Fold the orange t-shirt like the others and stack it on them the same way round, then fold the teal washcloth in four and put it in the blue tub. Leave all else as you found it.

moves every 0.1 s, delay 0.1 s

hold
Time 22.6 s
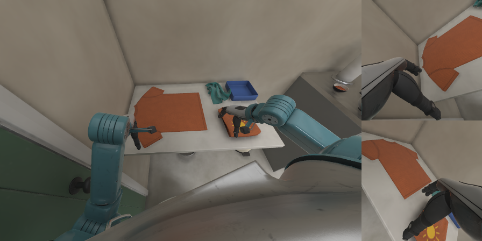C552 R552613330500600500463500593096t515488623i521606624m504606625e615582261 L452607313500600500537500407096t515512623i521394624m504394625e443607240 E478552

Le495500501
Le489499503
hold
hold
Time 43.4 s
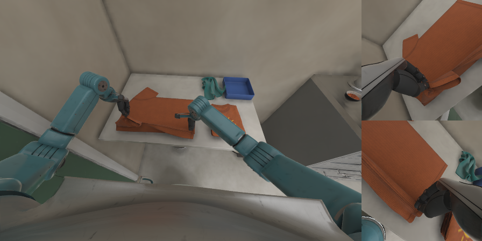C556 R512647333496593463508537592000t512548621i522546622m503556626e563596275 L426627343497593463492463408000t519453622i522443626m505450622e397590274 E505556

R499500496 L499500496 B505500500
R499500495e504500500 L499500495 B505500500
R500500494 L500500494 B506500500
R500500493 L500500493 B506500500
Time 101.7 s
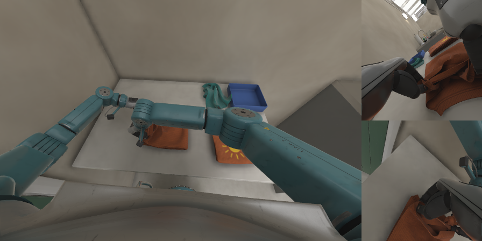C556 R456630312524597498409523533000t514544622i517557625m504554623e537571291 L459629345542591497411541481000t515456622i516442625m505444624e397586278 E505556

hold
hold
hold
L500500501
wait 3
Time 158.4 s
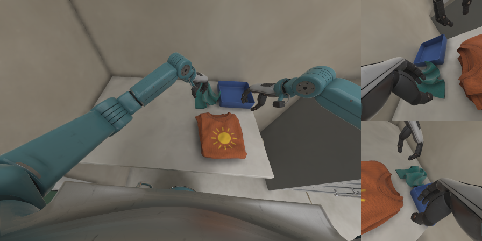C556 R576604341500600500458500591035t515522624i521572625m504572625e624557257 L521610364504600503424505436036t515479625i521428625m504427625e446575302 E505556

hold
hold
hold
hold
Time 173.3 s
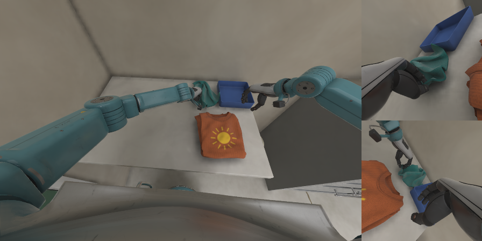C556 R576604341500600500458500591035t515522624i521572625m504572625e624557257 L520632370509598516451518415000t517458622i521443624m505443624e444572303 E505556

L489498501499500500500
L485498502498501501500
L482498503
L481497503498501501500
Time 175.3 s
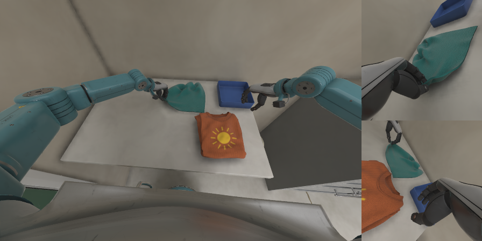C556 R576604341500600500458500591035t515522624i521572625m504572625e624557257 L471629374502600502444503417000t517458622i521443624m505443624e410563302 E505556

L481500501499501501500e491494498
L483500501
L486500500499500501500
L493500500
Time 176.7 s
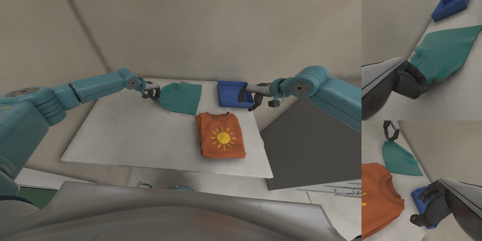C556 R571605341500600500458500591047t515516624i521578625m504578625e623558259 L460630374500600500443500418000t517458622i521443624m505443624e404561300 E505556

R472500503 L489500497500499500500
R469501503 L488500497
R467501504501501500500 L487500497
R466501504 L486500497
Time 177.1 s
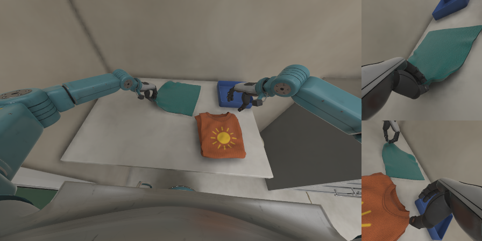C556 R559605342500600500459500591052t515513624i521580625m504580625e618561265 L456630373500600500444500417000t517458622i521443624m505443624e401561298 E505556

R464501504 L486499497500499500500
R462502504500501501500 L486500497
R462503505 L486500497
R462503505501501500500 L486500497500499500500
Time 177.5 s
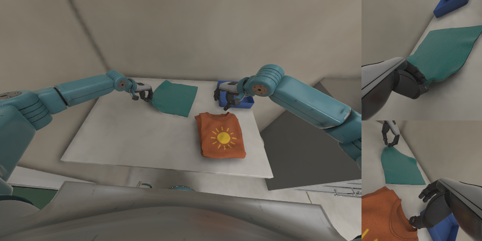C556 R543606344499600501460499592052t515513624i521580625m504580625e610565274 L450630372500600500445500417000t517458622i521443624m505443624e397561296 E505556

R462503505501501500500e475505520 L487500497
R462504505 L487500497
R463504505501501500500 L488500497
R465506505 L489500497
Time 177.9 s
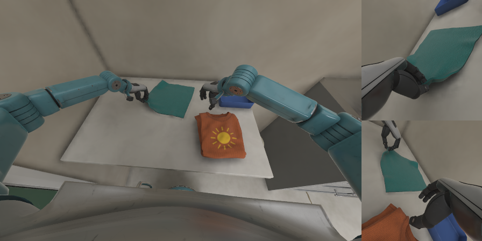C556 R527607347500600502462498592052t515513624i521580625m504580625e599568282 L444629370500600500445500416000t517458622i521443624m505443624e393560293 E505556

R467509505501501501500 L491500498500499500500
R468512505501502501500 L493500499
R470514505 L496500499
R473515505502501501500
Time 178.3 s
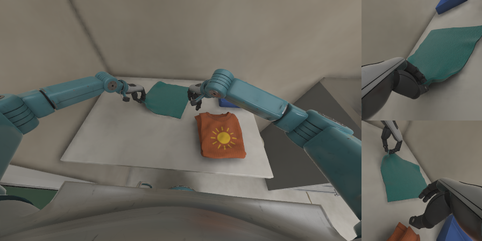C556 R513611349499600503464497593052t515513624i521580625m504580625e587572288 L440629370500600500446500416000t517458622i521443624m505443624e391560291 E505556

R475515504
R478514503
R481512503501501500500
R484510503
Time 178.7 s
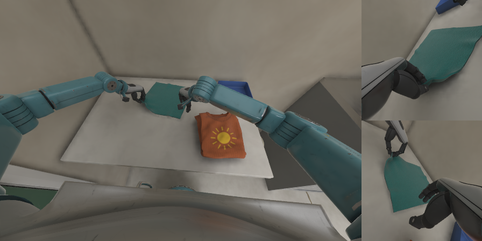C556 R502618351498600504465495594052t515513624i521580625m504580625e575576290 L440629370500600500446500416000t517458622i521443624m505443624e391560291 E505556

R490506502
hold
hold
hold
R495506499500502500500e496500501
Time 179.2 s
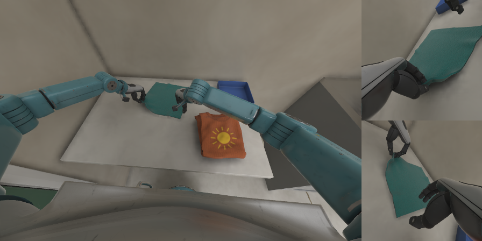C556 R499619351498600505465495594052t515513624i521580625m504580625e572577290 L440629370500600500446500416000t517458622i521443624m505443624e391560291 E505556

R490512498500505500500
R488517498501507500500
R489520498501507500500
R493522499501506500500
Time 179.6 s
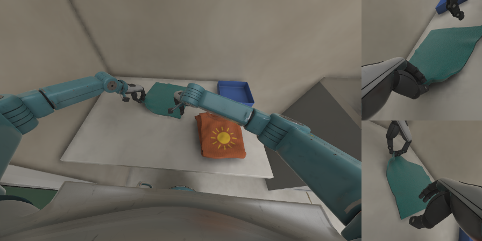C556 R495625351499600505472494596052t515513624i521580625m504580625e567579289 L440629370500600500446500416000t517458622i521443624m505443624e391560291 E505556

R497523500500504501500
R499521500
R500517499
R500511500
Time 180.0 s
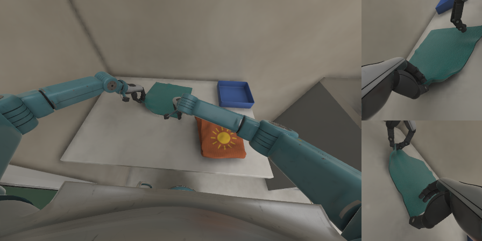C556 R494634351498600505477494597052t515513624i521580625m504580625e564583287 L440629370500600500446500416000t517458622i521443624m505443624e391560291 E505556

R500506500
R500504500
R500503500
R500503500
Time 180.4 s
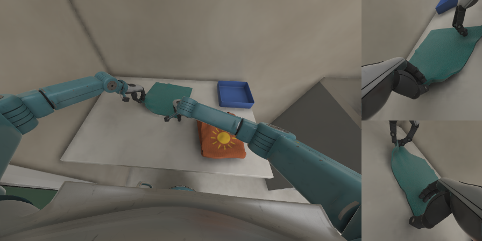C556 R494637351498600506477494597052t515513624i521580625m504580625e563584286 L440629370500600500446500416000t517458622i521443624m505443624e391560291 E505556

R500503500t501502500i500498500m500498500
R500502500501500500500t501506500m500499500
Rt501510500i500495500m500498500
Rt501515498i500492499m500496499
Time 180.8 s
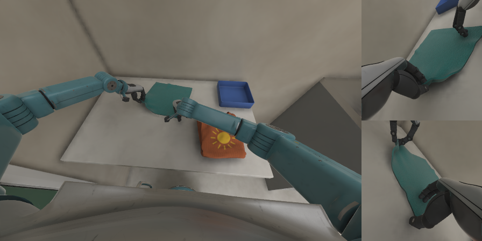C556 R494637351498600506477494597050t515514624i521579625m504579625e563584286 L440629370500600500446500416000t517458622i521443624m505443624e391560291 E505556

R500503501501500500500t501515498i500492499m500495499
R500502502t501516497i499490498m500493499
R500501501501500500500t501512498i499491499m500494500
Ri500493499m500494500
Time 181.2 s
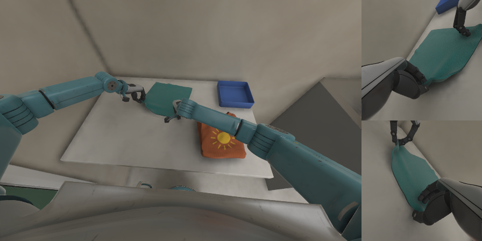C556 R494637351498600507477493597027t516530622i521570624m504574624e563584286 L440629370500600500446500416000t517458622i521443624m505443624e391560291 E505556

R501501501501500500500i500495500m500496500
R501501501t500499501i500498500m500497500
R500501501501500500500t499497501
Rt499497502i500500501m500498501
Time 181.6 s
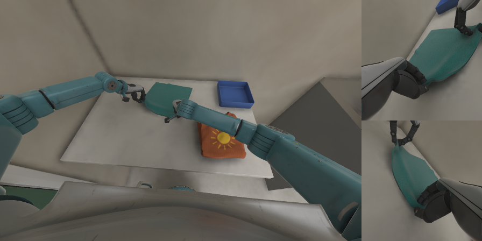C556 R494638351498600509477491597014t516537621i521564624m504568624e563584286 L440629370500600500446500416000t517458622i521443624m505443624e391560291 E505556

R500501501501500500500
Rt500502500i500498500m500497500
R500501500501501501500t500502500
Rt499500500i500499500m500498500
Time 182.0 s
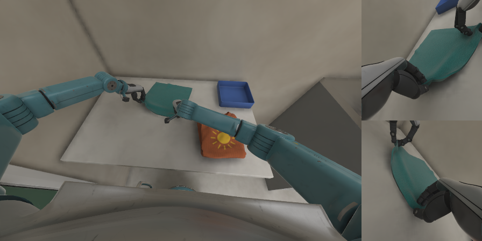C556 R494637352498599510477490597015t516534623i521563624m504566625e563585286 L440629370500600500446500416000t517458622i521443624m505443624e391560291 E505556

R500501500500500500500t500498501i500501501
Rt500497501
hold
hold
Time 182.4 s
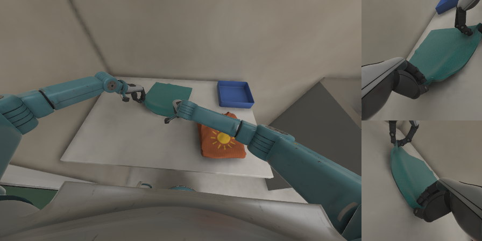C556 R493637352497599511477489597014t516535623i521563625m504565625e563585285 L440629370500600500446500416000t517458622i521443624m505443624e391560291 E505556

R500501500501500500500t499496501
R500501501i501500500m500498500
R500502501502500501500t500499500m500501500
R500502501502500501500t500505499i500496499m500499500
R501502500502500500500t501512497i499493498m500497499
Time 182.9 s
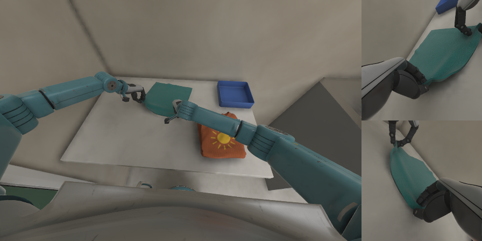C556 R493637352497599513477487596015t515533623i521562625m504564625e564585285 L440629370500600500446500416000t517458622i521443624m505443624e391560291 E505556

R501502501503500500500t501515495i499490497m500495498
R500501500503500501500t501512496
R500500500503500501500m500497499 L500500500
Ri500493498m500497500
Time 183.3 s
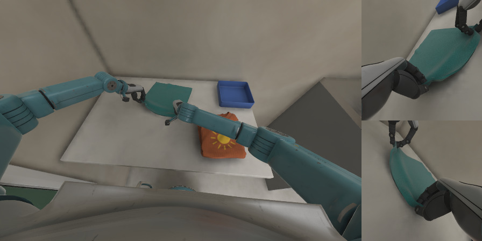C556 R494638352496599516477483596003t516541622i521558624m504561623e564586284 L440629369500600500446500416000t517458622i521443624m505443624e391560291 E505556

R500500500501500500500t501510497i500492498
Rt501510496
Rt501511496i500491497m500497499
Rm500496499
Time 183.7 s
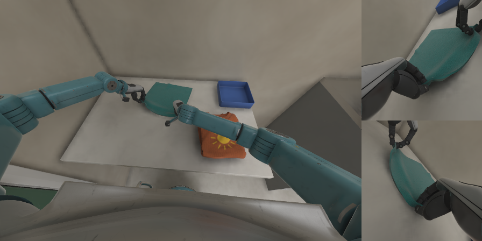C556 R494637352496598518477481596001t516542622i521558624m504559624e565587284 L440629370500600500446500416000t517458622i521443624m505443624e391560291 E505556

R499501500
Rt501511496i499490497
hold
Rt501512496
Ri499490496m500497499
Rm500496499
Rt501513495i499489496
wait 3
R501498499e503497502
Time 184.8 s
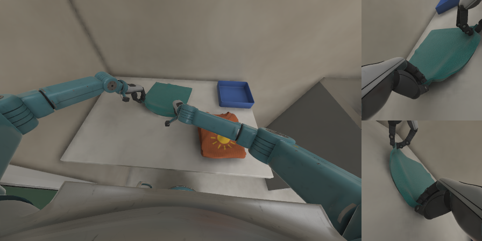C556 R493637352496598518477481596001t516542623i521558625m504558624e565587284 L440629370500600500446500416000t517458622i521443624m505443624e391560291 E505556

R501496498
R501493497
R501492497
R501492497
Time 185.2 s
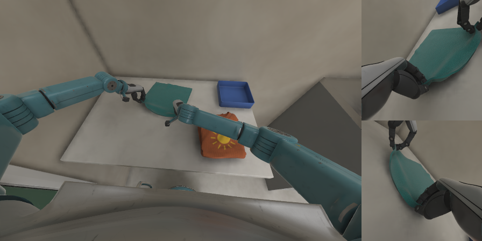C556 R494635351496598518477481596001t516542623i521558625m504558624e566586284 L440629370500600500446500416000t517458622i521443624m505443624e391560291 E505556

R500494497
R500496498
hold
hold
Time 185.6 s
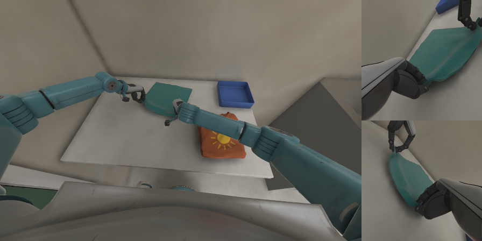C556 R494633350496598518477481596001t516542623i521558625m504558624e567586284 L440629370500600500446500416000t517458622i521443624m505443624e391560291 E505556

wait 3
Le501512496
Le503522492
Le504524491
Le506522492
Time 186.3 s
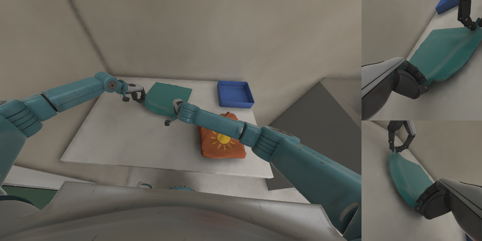C556 R494633350496598518477482596001t516542623i521558625m504558624e567586284 L441629369500600500446500416000t517458622i521443624m505443624e391564290 E505556

Le508522493
Le509522493
Le511523493
Le513523493
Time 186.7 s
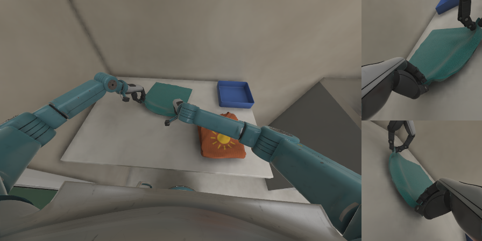C556 R494633350496598518477481596001t516542623i521558625m504558624e567586284 L440630370500600500446500416000t517458622i521443624m505443624e394574286 E505556

Le515522494
Le517521494
Le519521495
Le522520496
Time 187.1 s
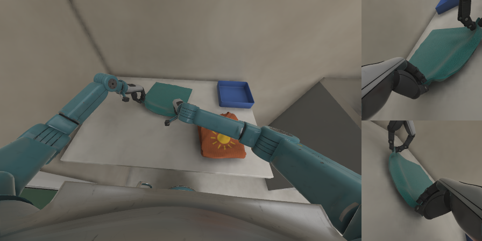C556 R494633350496598518477481596001t516542623i521558625m504558624e567586284 L440629370500600500446500416000t517458622i521443624m505443624e400583283 E505556

Le524519496
Le526517497
Le527515498
Le519510499
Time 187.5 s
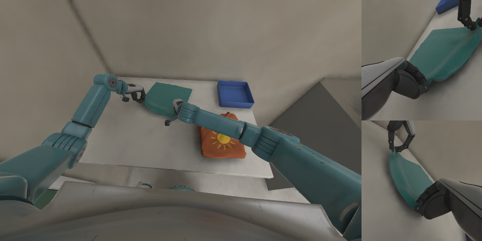C556 R494633350496598518477481596001t516542623i521558625m504558624e567586284 L440630370500600500446500416000t517458622i521443624m505443624e413593281 E505556

hold
hold
hold
hold
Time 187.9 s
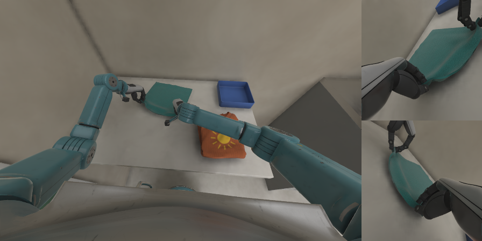C556 R494633350496598518477481596001t516542623i521558625m504558624e567586284 L440630369500600500446500416000t517458622i521443624m505443624e415594281 E505556

R501500497499500500500 L500501495
R500500492498500500500 L499502489500499500500
R500500489497500499500 L498502484
R500500488496500499500 L499502482500499500500
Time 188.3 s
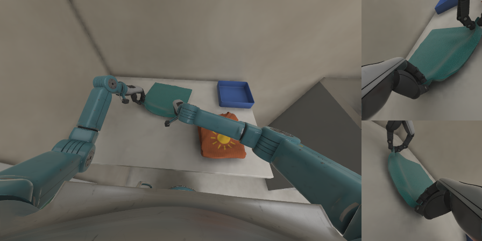C556 R494633348496599516477483596001t516542623i521558625m504558624e567586284 L440630366500600500447500415000t517458622i521443624m505443624e414595279 E505556

R500500487495499499500 L499503481500498500500
R500500486495499499500 L498503479
R500500485495500499500 L498503477499498500500
R500499484495500498500 L498503476
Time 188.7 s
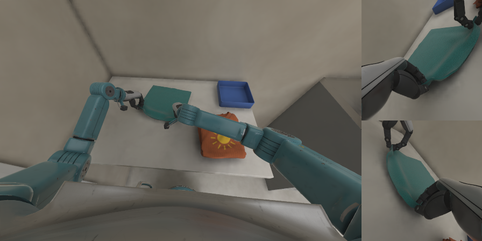C556 R494633342497600510476490597001t516542623i521558625m504558624e568586283 L439631358500600500448500414000t517458622i521443624m505443624e411599271 E505556

R500500482495499498500e502498501 L498502474500498500500
R500500482494499498500 L498501473500498500500
R500500481495500499500 L498501472500498500500
R500499481496500499500 L498501472499498500500e497507475
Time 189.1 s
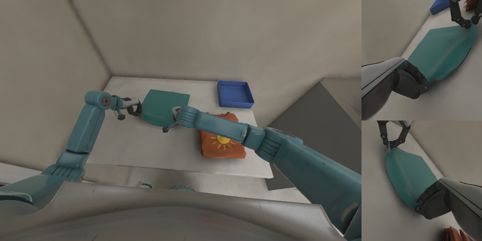C556 R494633333500600501475499597001t516542623i521557625m504558624e569586283 L439632345500600501451500413000t516458622i521443624m505443624e407603259 E505556

R500499480496499499500 L498500471498498501500
R500499479 L499499471498498501500
R500499479498499499500 L499498471498497501500
R500498480497499499500 L499498471497497501500
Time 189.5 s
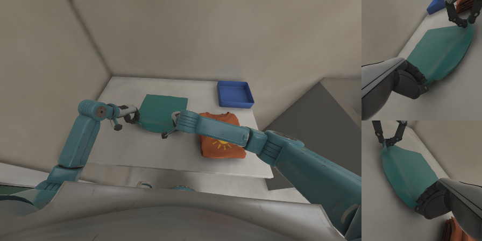C556 R494633324501600497474503597001t516541623i521557625m504558624e571588281 L438631333499600498454498411000t516458622i521443624m505443624e406605248 E505556

R500497481 L498497472497498501500
R500497481497500500500 L498497474498498501500
R500497482497500499500 L498496475498498501500
R499496484497500499500 L499496476497498501500
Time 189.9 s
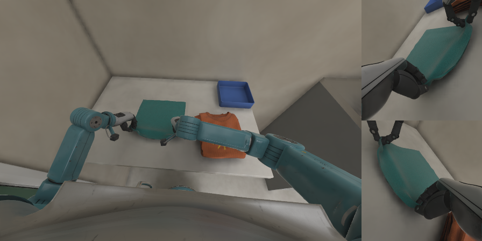C556 R494632317501600494474506596001t516541623i521557625m504558624e571589280 L437630322498600496457495410000t516458622i521443624m505443624e404605241 E505556

R499495486496500499500e499498502 L499495478496498502500
R499494487495500499500 L499494481495498502500
R499494488495499498500 L499493483495498502500
R499494489496500498500i500489496 L499492484495499502500
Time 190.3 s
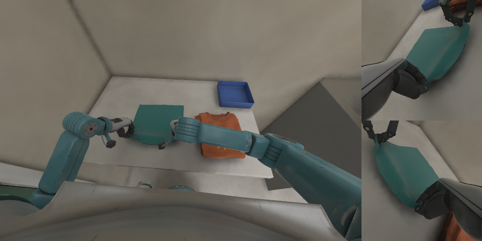C556 R494630311503599488474512596001t516541623i521557625m504557624e571589280 L437628313495599490460489409000t516458622i521444624m505443624e403604236 E505556

R499494491497500499500m500496499 L498492486496499502500
R499495492497500499500 L499493489497499501500
R500497495 L500496494498499501500
R500498498499500500500t501514494i499489496 L500498498
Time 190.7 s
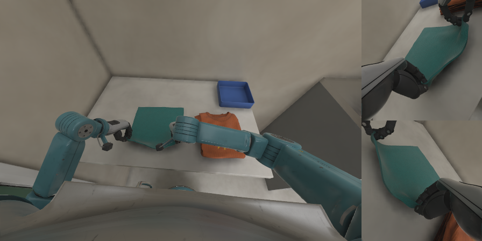C556 R493627307505599484474517595001t516541623i522557625m504557625e569589281 L436625308493599485462483409000t515456622i521443624m505446623e401603235 E505556

hold
L500500500
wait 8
R500495498 L500497499499500500500
R500491496498500500500 L500494498498500500500
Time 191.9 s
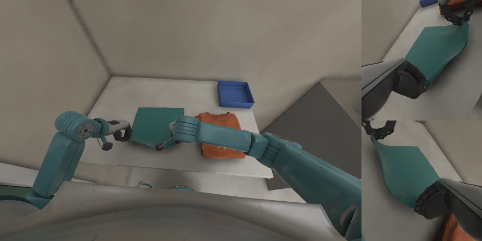C556 R493627307505598483474518595001t516541623i522557625m504557625e569589281 L436625307493598484462483409000t515456622i521443624m505446623e401603236 E505556

R499488494 L500492497498500501500
R499488494498500499500 L500492497498500501500
R499488494497500499500 L500492497498500501500
R500489496497500499500 L500492498497500501500
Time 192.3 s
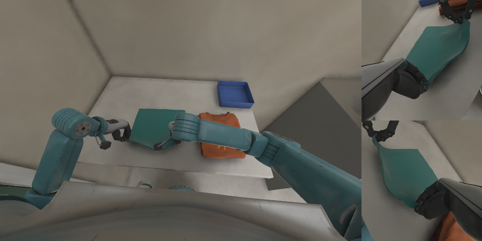C556 R493623304505598481474520594001t516541623i522557625m504557624e568588282 L436622306492598482462480410000t515456622i521443624m505446623e401603238 E505556

R500491501498500499500e498492508 L500492503
R500493507498500499500e500488511 L501492509498500501500e496497519
R501493511e501486512 L501492513497500501500e490492524
R501493513498500500500t501515494e501486511 L501491514497500501500e487488526
